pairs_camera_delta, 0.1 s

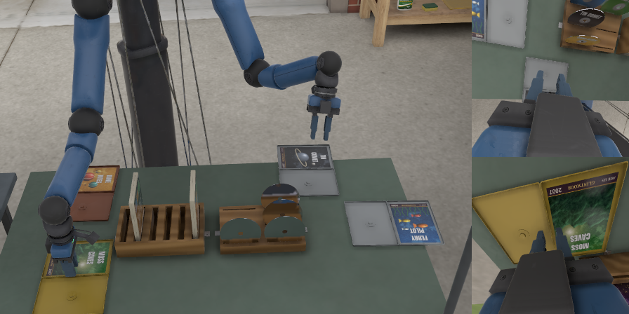R -461 311 1647, 2 78 63, -5 -63 78, 24. L 259 -67 1823, -10 97 24, -100 -9 -2, 29. Base. Camera 1303, -2 -78 -63

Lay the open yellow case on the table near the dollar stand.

R: position x=+1 y=+2 z=+2 rotation rx=-0.1 ry=-0.2 rz=+0.0 | L: position x=+0 y=+0 z=+0 | base forward=+0 left=+0 turn_left=+0.0
